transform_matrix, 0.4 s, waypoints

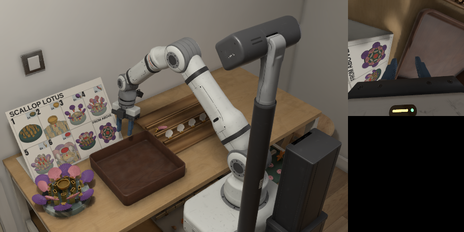R 641 106 104, -3 19 -98, -93 -37 -4, 43. Base. Camera -575 844 1205, 62 -52 -59, -64 -77 0
matrix: 0.367 -0.929 -0.034 0.641 -0.911 -0.367 0.186 0.106 -0.186 -0.037 -0.982 0.104; gripper: 0.043
base: 0.000 0.000 0.000

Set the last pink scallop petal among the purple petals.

matrix: -0.087 -0.989 -0.123 0.653 -0.965 0.054 0.256 -0.010 -0.246 0.141 -0.959 0.090
